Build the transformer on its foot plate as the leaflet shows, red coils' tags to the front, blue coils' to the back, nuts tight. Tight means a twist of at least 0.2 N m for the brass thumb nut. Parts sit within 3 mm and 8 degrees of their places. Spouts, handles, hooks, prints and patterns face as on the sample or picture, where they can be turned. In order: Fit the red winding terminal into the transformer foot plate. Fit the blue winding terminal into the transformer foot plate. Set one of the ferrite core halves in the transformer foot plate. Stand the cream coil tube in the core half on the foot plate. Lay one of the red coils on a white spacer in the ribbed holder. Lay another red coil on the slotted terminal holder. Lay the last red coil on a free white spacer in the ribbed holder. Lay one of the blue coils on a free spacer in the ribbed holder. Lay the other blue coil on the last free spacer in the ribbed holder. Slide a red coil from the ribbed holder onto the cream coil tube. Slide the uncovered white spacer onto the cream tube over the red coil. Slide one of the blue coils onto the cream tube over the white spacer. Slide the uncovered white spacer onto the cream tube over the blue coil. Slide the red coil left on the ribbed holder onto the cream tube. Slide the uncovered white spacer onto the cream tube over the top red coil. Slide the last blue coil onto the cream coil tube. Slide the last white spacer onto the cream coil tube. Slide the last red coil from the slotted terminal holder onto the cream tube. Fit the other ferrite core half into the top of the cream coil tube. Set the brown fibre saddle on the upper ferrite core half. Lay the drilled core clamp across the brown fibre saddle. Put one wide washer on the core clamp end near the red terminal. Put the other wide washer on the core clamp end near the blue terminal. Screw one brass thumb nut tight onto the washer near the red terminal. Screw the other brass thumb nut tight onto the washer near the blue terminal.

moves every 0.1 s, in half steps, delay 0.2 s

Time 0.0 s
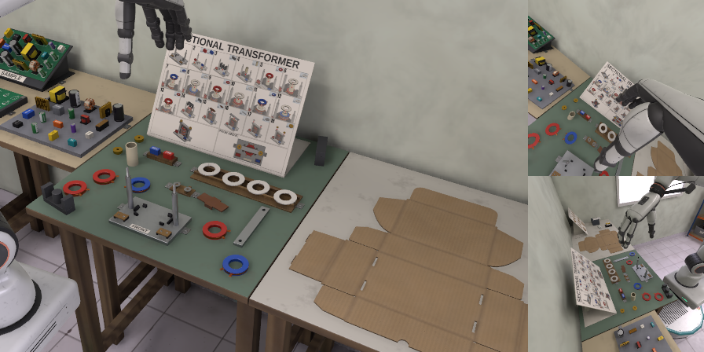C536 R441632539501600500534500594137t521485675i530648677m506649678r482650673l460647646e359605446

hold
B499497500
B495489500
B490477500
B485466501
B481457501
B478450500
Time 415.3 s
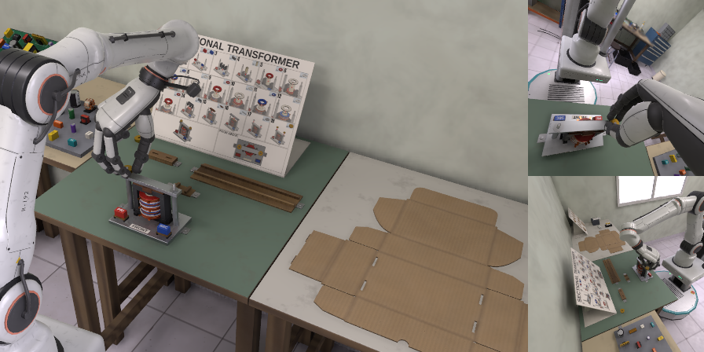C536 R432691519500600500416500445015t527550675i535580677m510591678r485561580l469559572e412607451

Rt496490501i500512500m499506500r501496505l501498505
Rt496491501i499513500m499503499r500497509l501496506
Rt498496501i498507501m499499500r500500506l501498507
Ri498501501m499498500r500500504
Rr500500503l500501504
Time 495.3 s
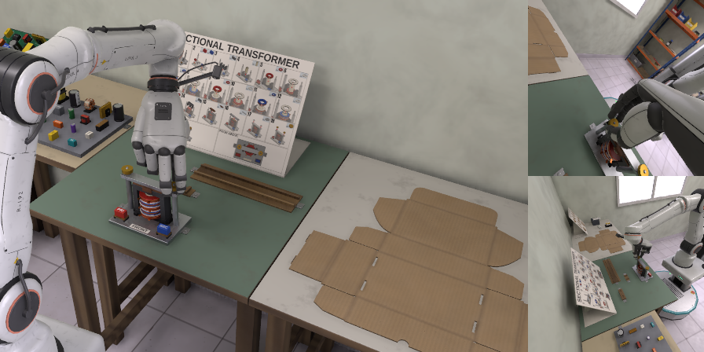C536 R459690507501600500506500400019t524548676i534585678m507590679r486561579l469559572e409605448

Rt498495501i500507500r500498505l501497508
Rt499499501i500501501m501500500r500498509
Rr500499507l501500504
Rr500499506l501500502
Rl501500502
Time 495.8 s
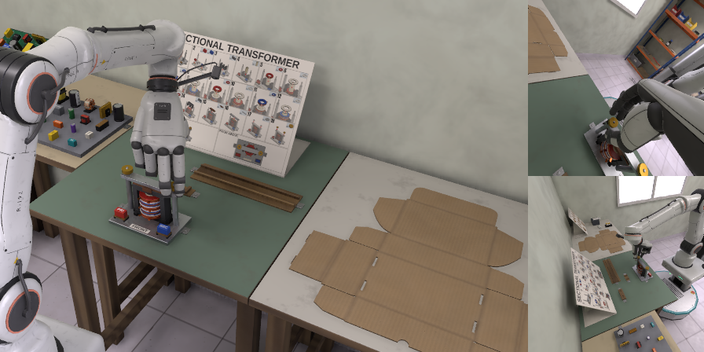C536 R458691507501600500506500400034t522539677i534595678m509594678r486558589l469556582e409605448

hold
Ri500499500r500500501l501499502
R501496498t500501500m500499500
R501494498500498500500
R499496497500486500500
R499498497500470500500
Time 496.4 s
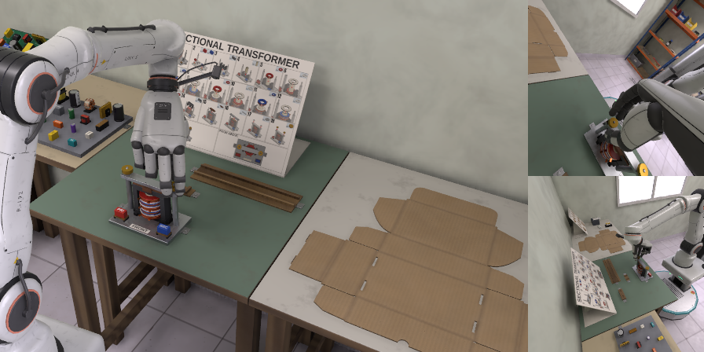C536 R459690507501600500507500400032t522540677i533593678m509593678r486557594l470555585e409605447

R499498497500454500500
R499498497500448500500
R499500497500458500500
R499502497501474498500
R501502498501488498500
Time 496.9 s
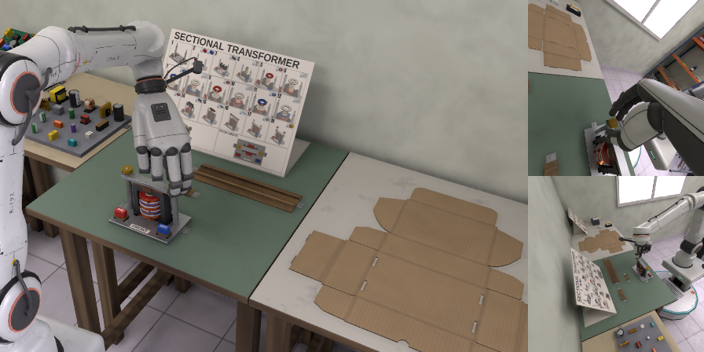C536 R458690507500600500543500410032t522540677i533593678m509593678r486557594l470555585e404602440

hold
hold
Rt499503500i500497500m500498500
Rt499505500i500494500m500495500
hold
Rt500505500i500494500m500495500
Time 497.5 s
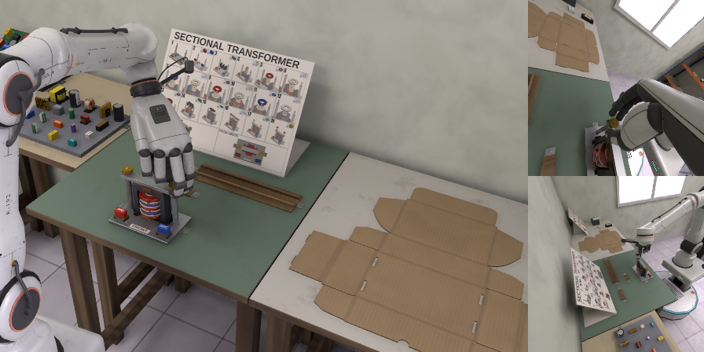C536 R458691507501600500548500412027t521543677i534590678m509591678r486557594l470555585e404602439

Rt500505500i500494500m500495500
Rt500505500i500494500m500495500
Rt501507498i499496499m500497499l500500499
Rt502523492i498489496m499490495r500501496l500501497
Rt504538484i496482492m499483491r500500496l501500496
Rt505542481i496479491m499480490r500500496l501501496
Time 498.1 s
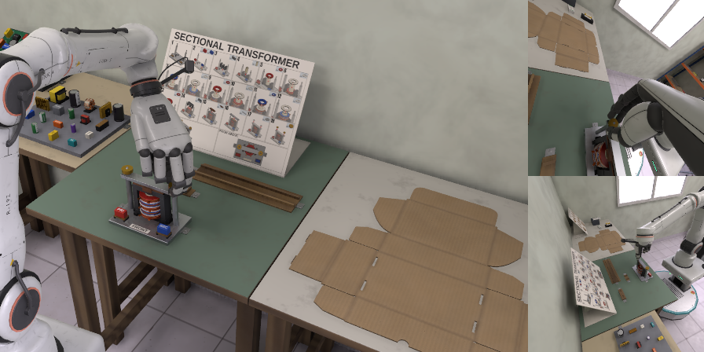C536 R458690507501600500548500412017t521547677i534584679m509586678r486557594l470555584e404602439

Rt506542481i496478491m499479490r500500496l501501496
R499496497r499500496l501501496
Rr499500496
Rr500501496l500501497
R499496497500502500500
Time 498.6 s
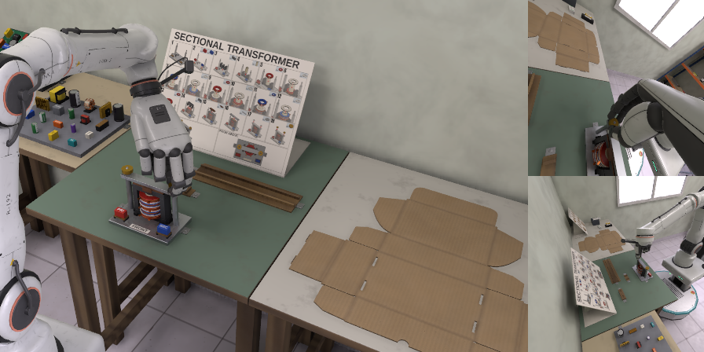C536 R458691507501600500548500412012t521550676i534582678m508585677r486557587l470557578e404602439

R499496497500512500500r500501496l500501497
R501498498500524500500
R501498496500530500500r499501497l500501497
R500496496502530501500
R500496496502530501500
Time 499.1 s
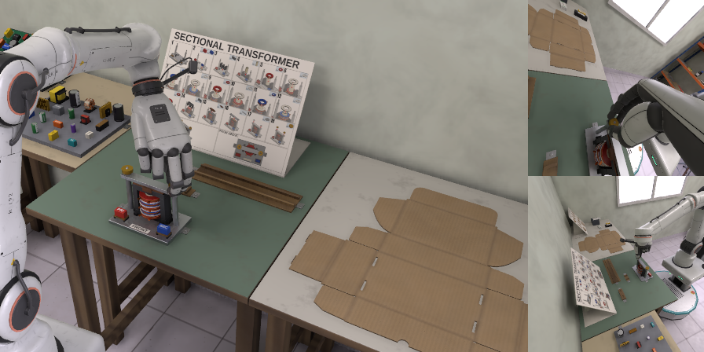C536 R459691507501600500537500407012t519550676i535581678m508586678r486558582l470558574e406603443

R499498497499532502500t511541481i495481492r500502499l500501499
R497498497499532502500
R497496497502530501500t514541482m499476489r500502499
R495496496502520501500
hold
